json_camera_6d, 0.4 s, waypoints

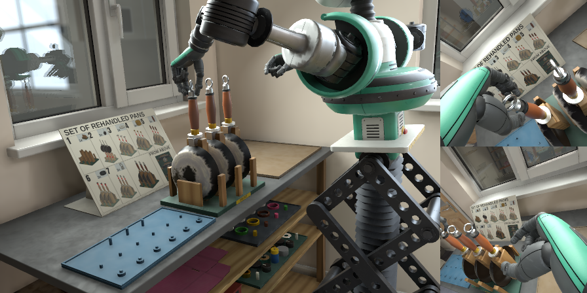R 193 -271 1450, -47 67 -58, -82 -10 56, 21, tips 14 22 125, 15 72 126, 6 43 74, -10 40 66, -22 39 59. L -85 -166 1194, 6 96 25, 77 11 -62, 27, tips 15 -26 124, 24 -68 125, 7 -68 125, -10 -41 66, -22 -40 59. Base. Camera 490, -6 -97 -25
{"right": {"position": [0.193, -0.271, 1.450], "rotation": [-0.320, -0.740, -0.592, -0.821, -0.096, 0.563], "gripper": 0.021, "thumb": [0.014, 0.022, 0.125], "index": [0.015, 0.072, 0.126], "middle": [0.006, 0.043, 0.074], "ring": [-0.010, 0.040, 0.066], "little": [-0.022, 0.039, 0.059]}, "left": {"position": [-0.085, -0.166, 1.194], "rotation": [0.632, -0.237, 0.738, 0.772, 0.114, -0.625], "gripper": 0.027, "thumb": [0.015, -0.026, 0.124], "index": [0.024, -0.068, 0.125], "middle": [0.007, -0.068, 0.125], "ring": [-0.010, -0.041, 0.066], "little": [-0.022, -0.040, 0.059]}, "base": [0.000, 0.000, 0.000]}

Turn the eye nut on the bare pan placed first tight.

{"right": {"position": [0.193, -0.271, 1.450], "rotation": [-0.320, -0.740, -0.591, -0.821, -0.095, 0.563], "gripper": 0.021, "thumb": [0.014, 0.022, 0.125], "index": [0.015, 0.072, 0.126], "middle": [0.006, 0.043, 0.074], "ring": [-0.010, 0.040, 0.066], "little": [-0.021, 0.040, 0.059]}, "left": {"position": [-0.086, -0.166, 1.195], "rotation": [-0.154, -0.240, 0.959, 0.986, -0.100, 0.134], "gripper": 0.027, "thumb": [0.016, -0.027, 0.124], "index": [0.024, -0.068, 0.125], "middle": [0.006, -0.068, 0.125], "ring": [-0.010, -0.040, 0.065], "little": [-0.021, -0.039, 0.060]}, "base": [0.000, 0.000, 0.000]}
